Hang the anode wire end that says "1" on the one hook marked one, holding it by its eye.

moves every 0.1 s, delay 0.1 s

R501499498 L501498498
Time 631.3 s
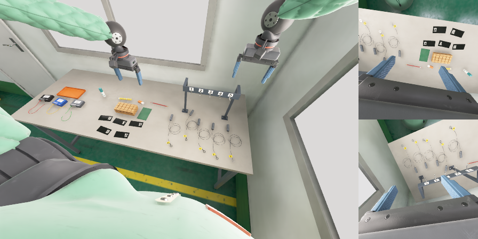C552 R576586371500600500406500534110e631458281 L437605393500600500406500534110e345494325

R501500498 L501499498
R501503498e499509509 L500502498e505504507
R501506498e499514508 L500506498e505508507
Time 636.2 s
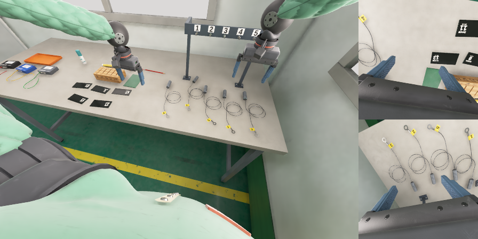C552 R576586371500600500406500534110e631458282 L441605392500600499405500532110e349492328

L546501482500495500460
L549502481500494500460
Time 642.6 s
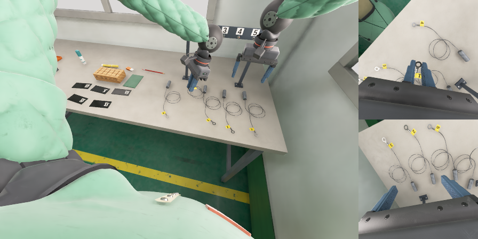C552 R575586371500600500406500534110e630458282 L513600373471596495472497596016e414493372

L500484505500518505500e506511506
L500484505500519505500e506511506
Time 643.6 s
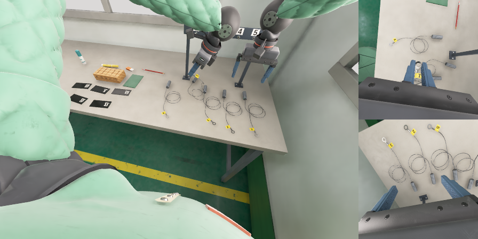C552 R575586371500600500406500534110e630458282 L513583380458589520540498592016e416497375

L501481507503519505500
L501481507503519504500
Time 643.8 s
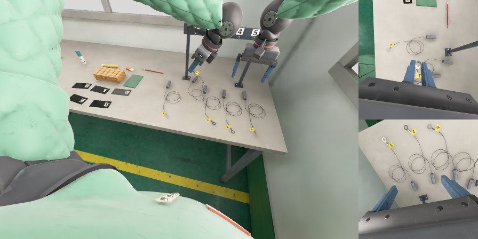C552 R575586371500600500406500534110e630458282 L513580382459587527552498586016e416496374

L501480507503519504500
L501480507504519504500
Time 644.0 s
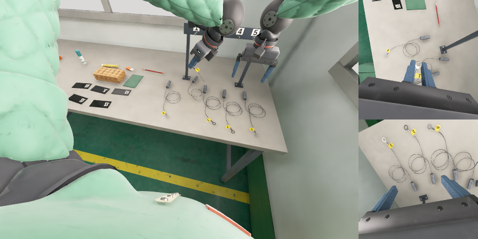C552 R575586371500600500406500534110e630458282 L514576384460585534563498577016e415493373

L501481508504519504500e499485492
L502480508504519504500e496486492
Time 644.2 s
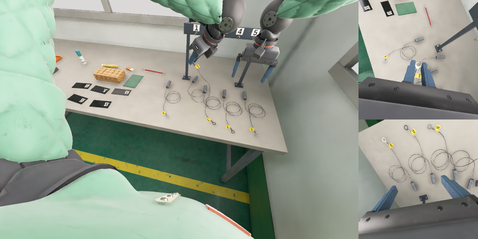C552 R575586371500600500406500534110e630458282 L514572385463583542574498568016e414491371

L502481507504518504500e493492494
L501481508505518503500e490496495
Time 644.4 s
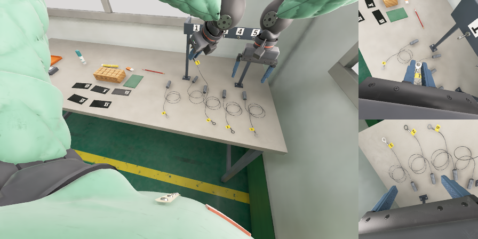C552 R575586371500600500406500534110e630458282 L514568387467581549582499557016e413486369

L501481508505519502500e487497494
L501481508505519502500e485499494
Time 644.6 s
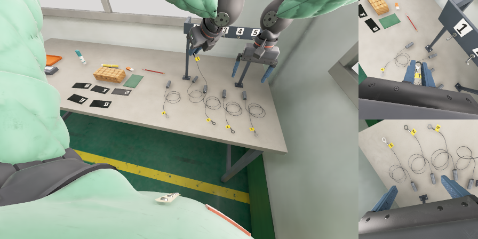C552 R575586371500600500406500534110e630458282 L514565389472578556589499546016e410485367

L502482508505519502500e483501495
L502481508505519502500e482502495
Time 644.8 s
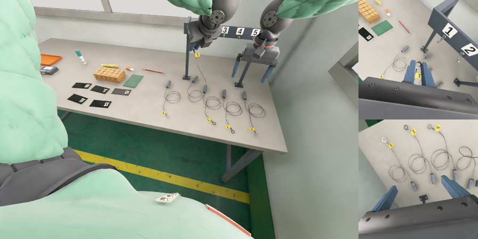C552 R575586371500600500406500534110e630458282 L515561391479576562594499533016e407484365

L502481508505519502500e480504495
L502483509505519501500
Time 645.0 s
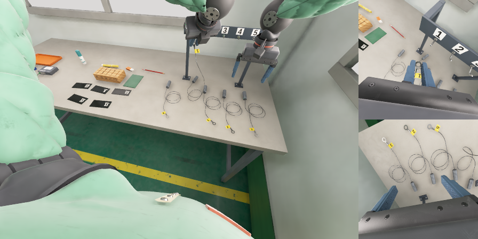C552 R575586371500600500406500534110e630458282 L515557393487573567598500519016e402483364

L502484509506519500500
L502484510506518500500
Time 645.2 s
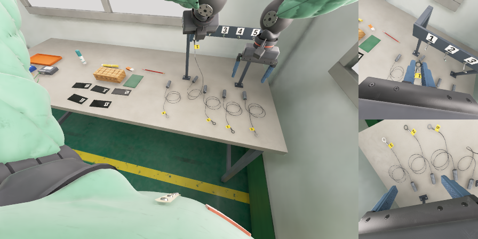C552 R575586371500600500406500534110e630458282 L516554395496571570600500506016e397484362

L502487511505517500500e477514497
L504490510504516499500
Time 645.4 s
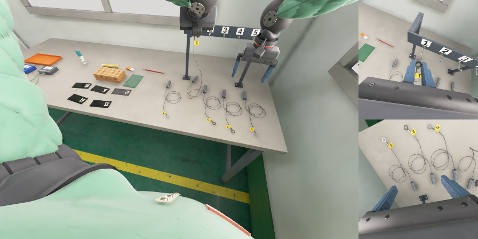C552 R575585371500600500406500534110e630458282 L516551398505568573600500493016e392485360

L503495509504512499500
L502497506503509499500
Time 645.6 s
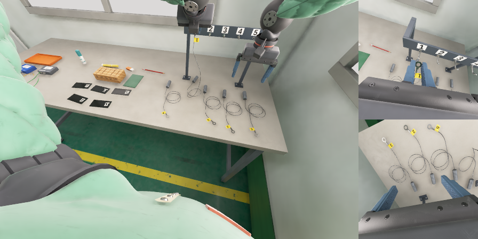C552 R575585371500600500406500534110e630458282 L517550400514566574598500482016e387487359

L502498502
hold
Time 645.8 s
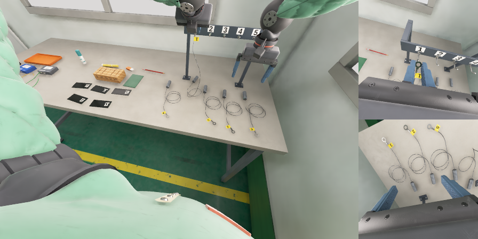C552 R575585371500600500406500534110e630458282 L517550402518565574597500476016e384489358

hold
hold
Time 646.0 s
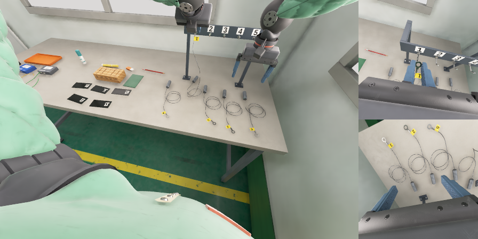C552 R575585371500600500406500534110e630458282 L517549402518565574597500476016e384489358

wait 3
L502498498
hold
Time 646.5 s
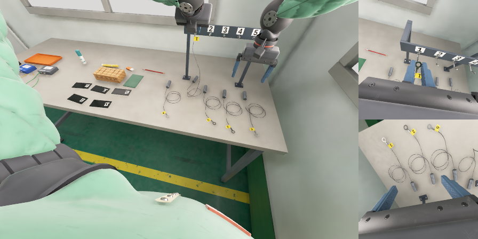C552 R575585371500600500406500534110e630458282 L517550402518565574597500476016e384489358

hold
hold
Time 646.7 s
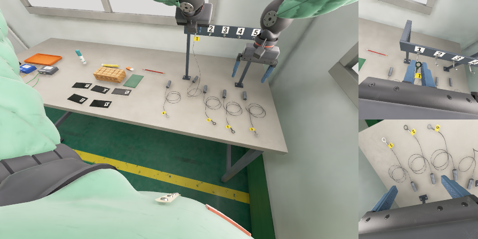C552 R575585371500600500406500534110e630458282 L517549402518565574597500476016e384489358

hold
L500503504
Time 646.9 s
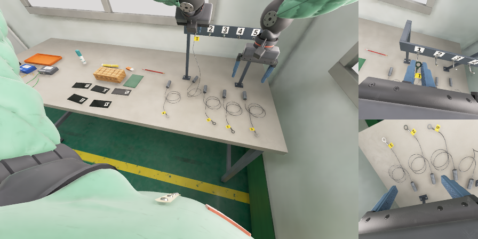C552 R575585371500600500406500534110e630458282 L517549402518565574597500476016e384489358

L501506508
L501508508e504509508
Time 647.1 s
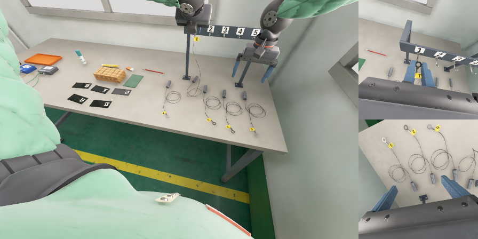C552 R575585371500600500406500534110e630458282 L517551403518565574597500476016e384489358

L501508506e504510508
L501507504e504509507
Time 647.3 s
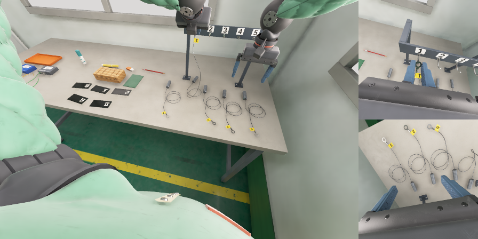C552 R575586371500600500406500534110e630458282 L517553405518565574597500476016e384491359

L502505502
L502504501
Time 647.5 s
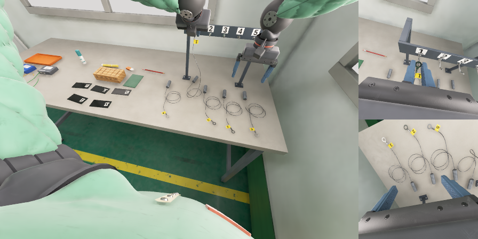C552 R575585371500600500406500534110e630458282 L518554406518565574597500476016e384492360

L501504500
L501503501
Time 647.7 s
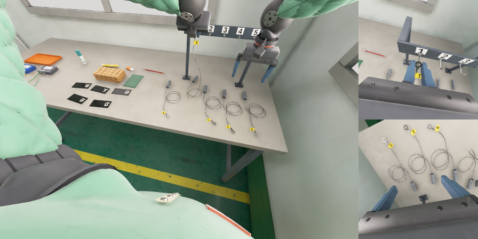C552 R575585371500600500406500534110e630458282 L518555407518565574597500476016e385492361

L501502502
L502500504
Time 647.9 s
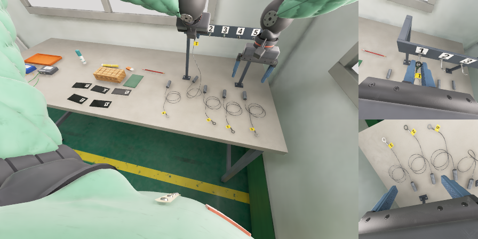C552 R575585371500600500406500534110e630458282 L518556407518565574597500476016e385493361

L502500505
L502500506
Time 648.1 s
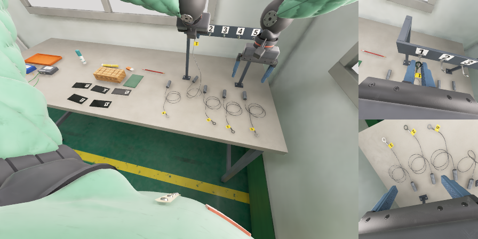C552 R575585371500600500406500534110e630458282 L518556408518564574597500476016e385493361

L502500505
hold
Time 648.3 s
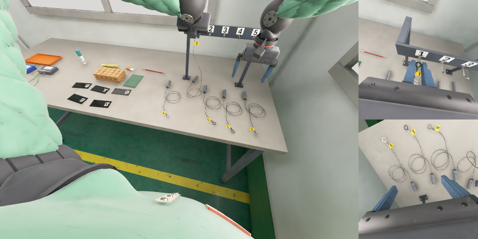C552 R575585371500600500406500534110e630458282 L518557410518564574597500476016e386493361

hold
hold
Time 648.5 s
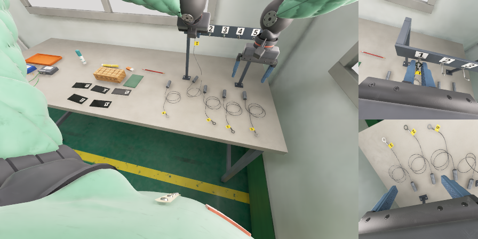C552 R575585371500600500406500534110e630458282 L519557410518564574597500476016e386493362

hold
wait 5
L501498499500500500530
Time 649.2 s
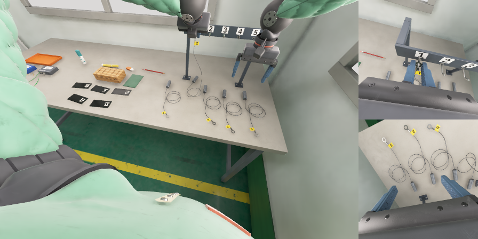C552 R575585371500600500406500534110e630458282 L519557410518564574597500476016e386493362

hold
hold
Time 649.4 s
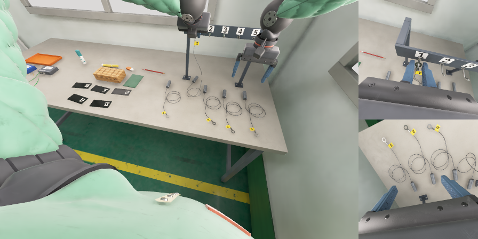C552 R575585371500600500406500534110e630458282 L519557410518564574597500476030e386493361

hold
L500496494
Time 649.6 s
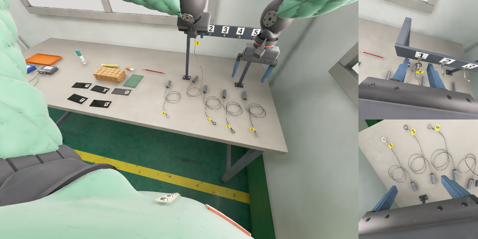C552 R575585371500600500406500534110e630458282 L519557410518564574597500476046e386493361

L498493487
L496488477
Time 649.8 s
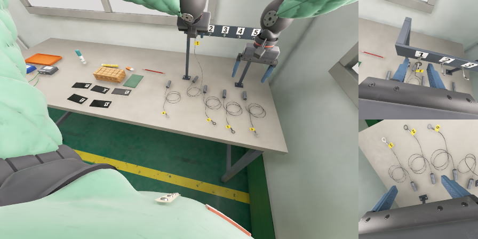C552 R575585371500600500406500534110e630458282 L518556409518564574597500476046e386493361

L493482466e494494493
L491478459e492493491
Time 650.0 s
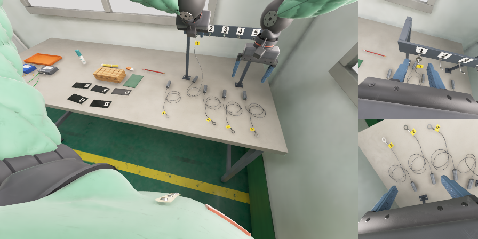C552 R575585371500600500406500534110e630458282 L517554404519564574597500476046e385491360

L491480461e493492491
L493482467e496492493
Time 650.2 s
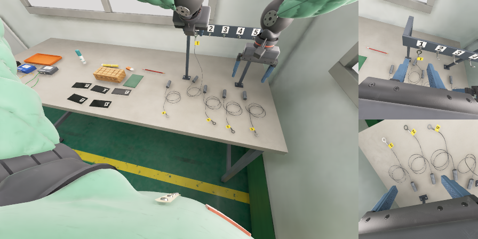C552 R575585371500600500406500534110e630458282 L515549395519564574597499476046e382489357

L496487474e498493495
L498491483e500496498
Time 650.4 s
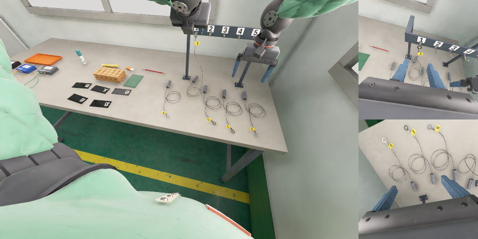C552 R575585371500600500406500534110e630458282 L514546389519564574597499476046e380487355

L499495491
L500497497
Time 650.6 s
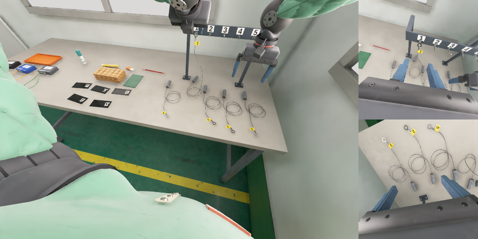C552 R575585371500600500406500534110e630458282 L513545386519564574597500476046e380485354

hold
hold
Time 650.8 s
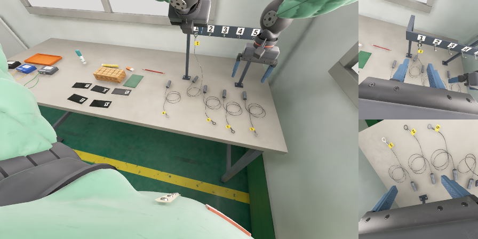C552 R575585371500600500406500534110e630458282 L513545386518564574597500476046e380485353

hold
hold
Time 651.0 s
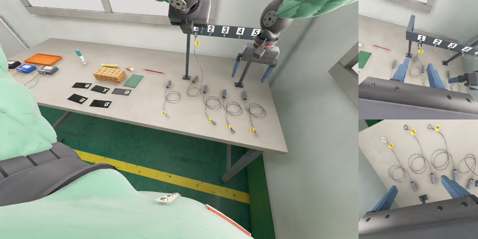C552 R575585371500600500406500534110e630458282 L513545386518564574597500476046e380485353

hold
hold
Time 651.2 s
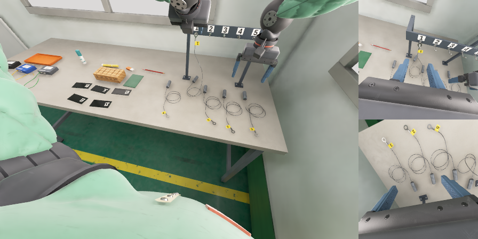C552 R575585371500600500406500534110e630458282 L513545386518564574597500476046e380485353

hold
hold
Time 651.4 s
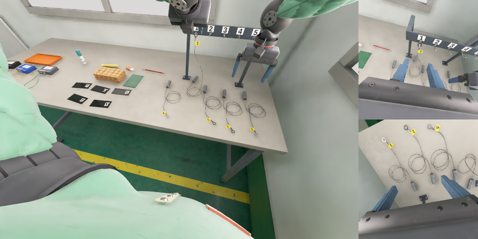C552 R575585371500600500406500534110e630458282 L513545386518564574597500476046e380485353

done
